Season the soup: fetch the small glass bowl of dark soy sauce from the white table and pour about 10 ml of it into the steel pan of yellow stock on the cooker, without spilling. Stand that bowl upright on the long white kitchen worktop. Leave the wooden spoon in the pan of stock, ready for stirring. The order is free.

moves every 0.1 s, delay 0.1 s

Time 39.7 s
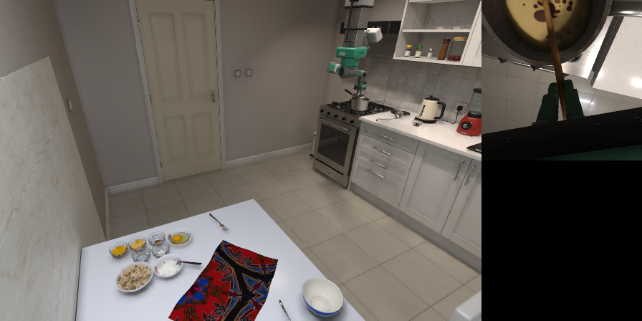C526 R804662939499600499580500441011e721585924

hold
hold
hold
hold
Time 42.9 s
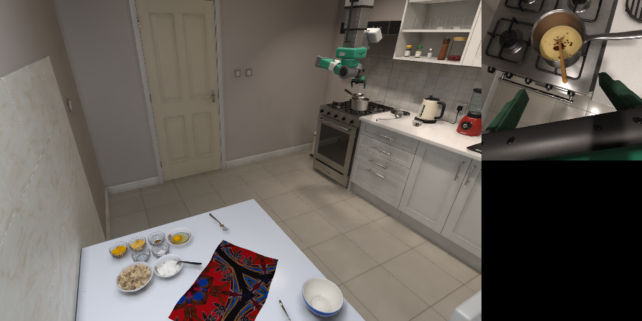C526 R793633925534582546581500441108e690570915

hold
hold
hold
hold
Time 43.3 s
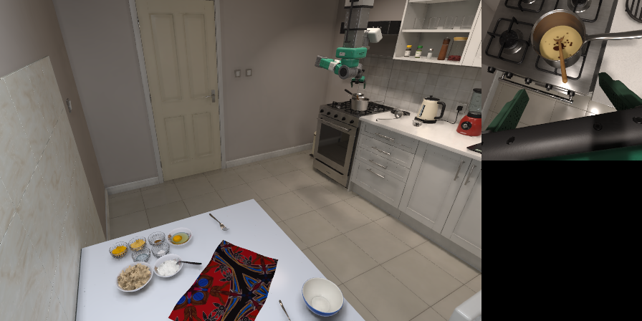C526 R793633925534582546581500441108e690570915

hold
hold
hold
hold
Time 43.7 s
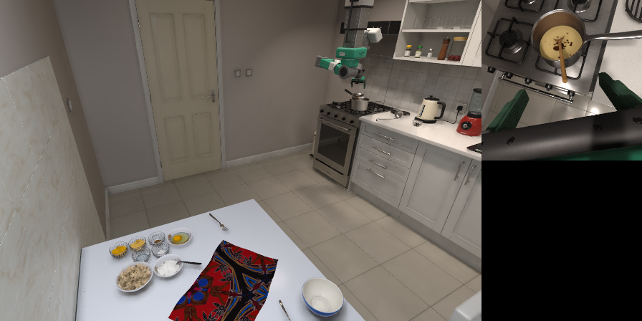C526 R793633925534582546581500441108e690570915

done
